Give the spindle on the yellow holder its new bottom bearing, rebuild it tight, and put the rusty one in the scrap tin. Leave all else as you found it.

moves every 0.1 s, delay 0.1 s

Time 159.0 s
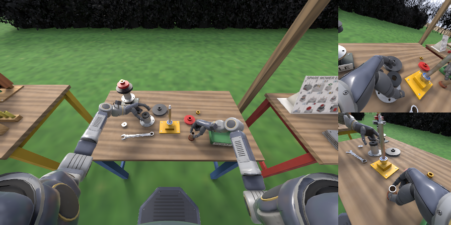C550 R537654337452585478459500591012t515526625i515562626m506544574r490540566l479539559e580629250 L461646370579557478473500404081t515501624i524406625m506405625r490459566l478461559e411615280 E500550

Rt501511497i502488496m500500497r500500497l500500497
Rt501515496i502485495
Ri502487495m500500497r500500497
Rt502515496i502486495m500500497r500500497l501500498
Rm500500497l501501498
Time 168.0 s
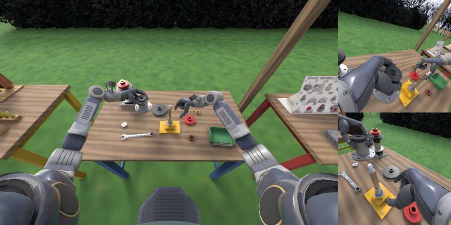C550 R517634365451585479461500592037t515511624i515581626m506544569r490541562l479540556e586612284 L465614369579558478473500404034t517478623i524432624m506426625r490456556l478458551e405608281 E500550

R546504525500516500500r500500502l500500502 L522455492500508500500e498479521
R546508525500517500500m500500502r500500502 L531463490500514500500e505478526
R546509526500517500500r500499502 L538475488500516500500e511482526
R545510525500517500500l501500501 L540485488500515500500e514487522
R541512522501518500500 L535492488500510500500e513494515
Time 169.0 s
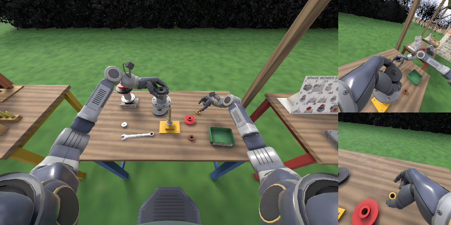C550 R557650389447585505510501600037t515511624i515582626m506543574r490540566l479539560e590611282 L495595359570558458448500414034t516478623i524432624m506426625r490456556l478458550e410598296 E500550

R500515498 L522502491e507503503
L518501492e506502503
L510500495e504500502
hold
R499499499
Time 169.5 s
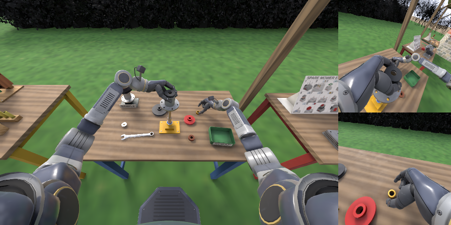C550 R557656389447585505510500600037t515511624i515582626m506543574r490540566l479539560e588612282 L504596356570558458448500414034t516478623i524432624m506426625r490456556l478458550e413600297 E500550

Lt497466488
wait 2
L499498498
R499498499
hold
R499498499 L499498499
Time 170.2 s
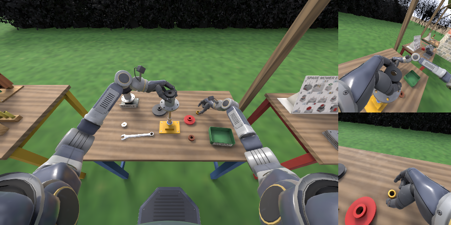C550 R557656389447585505510500600037t515511624i515582626m506543574r490540566l479539560e588612282 L504596355570557458449500414034t516478623i524432624m506426625r490456556l478458550e413600296 E500550

hold
hold
L500507498501501499500
L500517497
L500526497501500499500
L499530498
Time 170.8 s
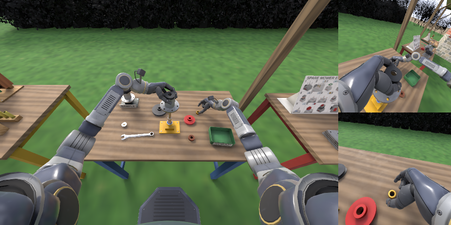C550 R557656389447585505510500600037t515511624i515582626m506543574r490540566l479539560e588612282 L504600355570557457448501415034t516478623i524432624m506426625r490456556l478458550e413603295 E500550

L499529499
L499524499t496466488i499513497m500518494e502507494
L499519499
L499515499
L500513498
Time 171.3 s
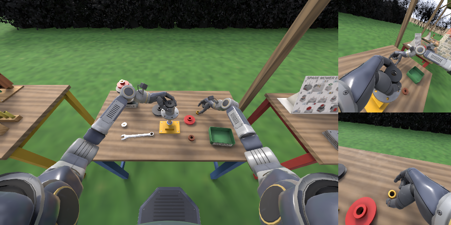C550 R557656389447585505510500600037t515511624i515582626m506543574r490540566l479539560e588612282 L504615355571557458448502415034t515478623i524432625m507426625r490456556l478458550e415609290 E500550

L500512498501500501500
L499507499
hold
hold
hold
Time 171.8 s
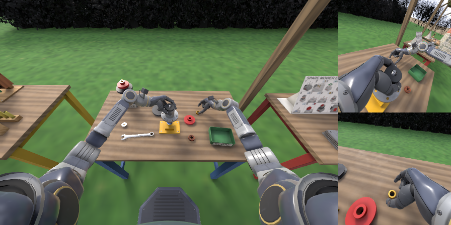C550 R557656389447585505510500600037t515511624i515582626m506543574r490540566l479539560e588612282 L504621355571557458448502415034t514479623i525433625m507426625r490456556l478458550e416611288 E500550

Lt499465487i498511496
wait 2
R500509499t500505500i500496500 L500508499499500500500
R500518499 L500518499498500501500
R499520499i500495500 L499526499
R499516499t500504500i500495500 L499528499
R499509498t500504500i500494500 L500525498e504506496
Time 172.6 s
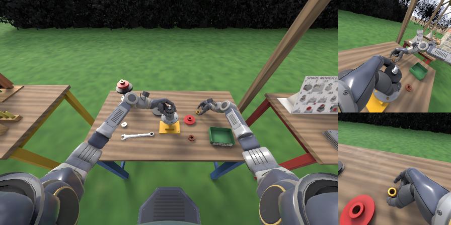C550 R557662389447585505509500600031t515515624i515578626m506543574r490540566l479539560e586613283 L504628355570557457448500415034t514478623i525432624m507426625r490456556l478458550e418613287 E500550

Rt500504500i500494500 L500519498e503503498
Rt500504500i500494500 L499511499501500501500e502501500
Rt500504500i500494500 L499505499501500502500e501499502
Rt500504500i500493500 L499502499499500502500e500498503
Rt500505500i500493500 L499500499498500501500e500497503
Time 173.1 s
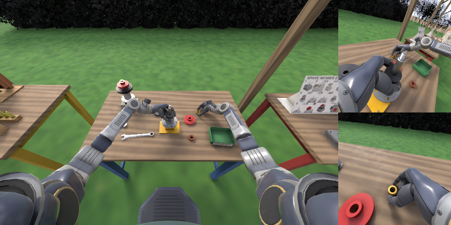C550 R557665389447585505510500600021t515520624i515569626m506543574r490540566l479539560e585614283 L504637355569558457448500415034t514478623i525432624m507426625r490456556l478458550e419615285 E500550

Rt499505500i500493500 L500499499498500499500
Rt499505500i500493500 L500498499499500498500
Rt500504499i501494498 L499499499500500497500
Rt501512497i502487495m500500497r500500498l501501498 L499499499502500497500t500465488m498519493
Rt502520494i503481492r500500497 L500499499503500499500
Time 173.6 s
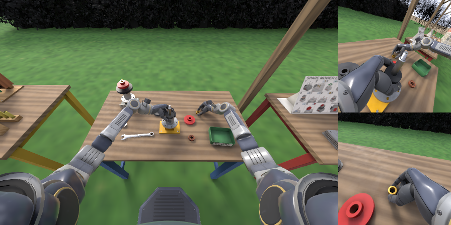C550 R557665389447585505510500600015t515523625i515563627m506543574r490540566l479539560e585614283 L504638355571555456448498415034t515478623i525432624m507426625r490456556l478458550e420615286 E500550

Rt502522494i503481493m500500497l501500497 L500499499503500501500
Ri503480493m500500497r500500497l501500497 L499499499502500502500
Rm500500497r500500497 L499499499501500502500
Rm500500497r500500497l500500498 L499500499500500501500
Rm500500497r500500497l500500498 L499500499499500501500
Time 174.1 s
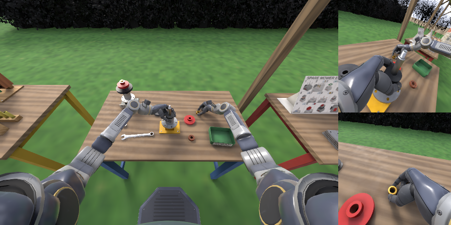C550 R557665389447585505510500600013t515524624i515562626m507544570r490540562l479539556e585613283 L504638355570557458448501415034t515478624i525432624m505426625r490456556l478458550e420616285 E500550

L500500499498500500500
Rm500500497r500501497l500501498 L500499498499500500500
L499499498
Rm500500497l500501498
hold
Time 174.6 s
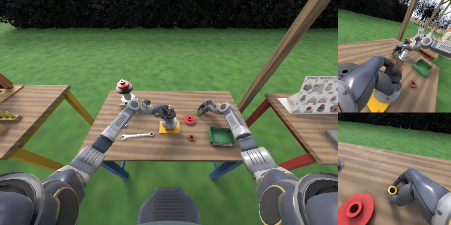C550 R557665389447585505510500600013t515524624i515562626m507544565r490541557l479540552e585614283 L504639355570557457448500415034t515478624i525432624m505426625r490456556l478458550e420616285 E500550

Rt503521494m500501498r499501499l500501499 L500502499
L500504499
L499506498
Rt502521494r500502499 L499507498
L500507498
hold
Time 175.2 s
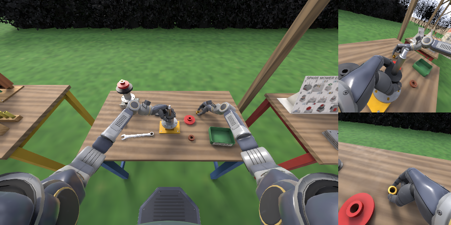C550 R557665389447585505510500600014t516525624i515562626m507545563r490542556l478541551e585614283 L504640356570557458448501415034t516478624i525432624m506426625r490456556l478458550e421616285 E500550

hold
L500509498t498462485i497514496m500521492
L500512498t499460483i497515495m500522491
L499511498t499459482
Li497515495
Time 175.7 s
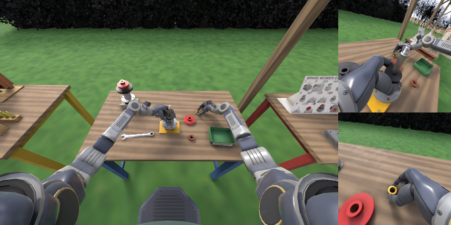C550 R557665390447585505510500600014t516525624i515562626m507545563r490543556l478541551e585614283 L504642356570557458448501415033t517478623i525433624m507426624r490456555l478458550e421617285 E500550

hold
hold
L500503498
L500499498
L500498498
hold
